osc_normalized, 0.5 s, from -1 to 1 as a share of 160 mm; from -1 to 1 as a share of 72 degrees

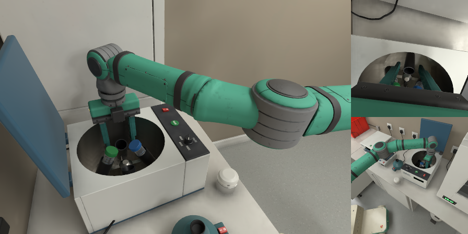R 780 261 98, 0 0 -100, -66 -76 0, 64. Camera 436 643 576, 31 -74 -59, -91 -41 3

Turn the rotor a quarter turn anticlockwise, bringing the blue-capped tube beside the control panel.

[-0.001, 0.000, 0.067, 0.000, 0.000, 0.000, 0.00]
